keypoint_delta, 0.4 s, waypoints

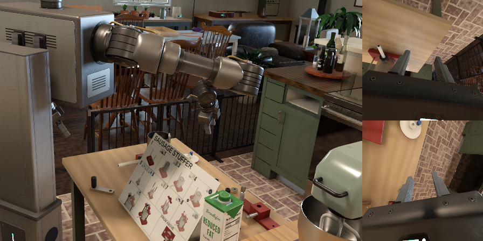R 167 606 1529, 21 87 46, 36 -50 79, 42. L -457 678 1549, 41 87 29, -58 0 82, 56. Base. Camera 852, 2 36 93, 100 -7 0

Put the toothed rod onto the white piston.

R500501500501499500501499500 L501499501 B491500467
